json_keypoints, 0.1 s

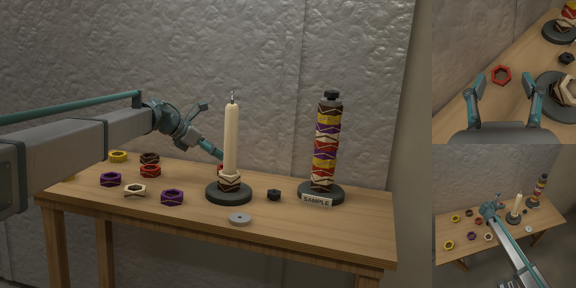R 1109 -12 82, 55 -61 -57, -74 -67 0, 70. Camera -42 -410 506, 90 31 -31, 34 -94 3
{"arm": {"points": [1042.9, 61.0, 150.4, 1142.4, 17.9, 82.2, 1075.8, -42.2, 82.1]}}

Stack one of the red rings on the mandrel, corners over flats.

{"arm": {"points": [1051.1, 44.1, 139.2, 1154.6, 13.6, 70.1, 1095.8, -54.2, 70.3]}}
